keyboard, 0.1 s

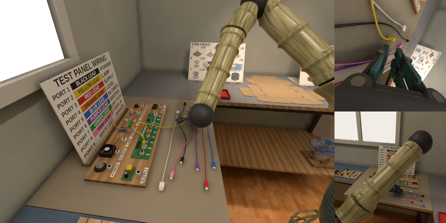R 124 436 681, 3 56 83, 5 -83 56, 16. Camera 462, 0 51 86, 100 0 0

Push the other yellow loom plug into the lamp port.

> r10
